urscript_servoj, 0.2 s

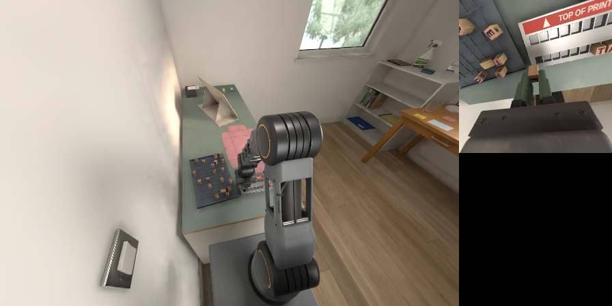R joints 1 24 128 0 28 2, 414 -3 84, 1 0 -100, -6 -100 0, 14. Torso joints 517. Base. Head -11 46. Camera 19 150 746, 68 -14 -72, -20 -98 0
servoj([0.0121, 0.4221, 2.2256, 0.0085, 0.4888, 0.0364])
rq_move(217)
set_torso([0.517])
set_base([0.000, 0.000, 0.0000])
set_head([-0.2006, 0.7996])

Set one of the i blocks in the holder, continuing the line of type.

servoj([0.0835, 0.4317, 2.2113, 0.0043, 0.4925, 0.4059])
rq_move(231)
set_base([0.000, 0.000, 0.0004])
set_head([-0.2018, 0.7984])
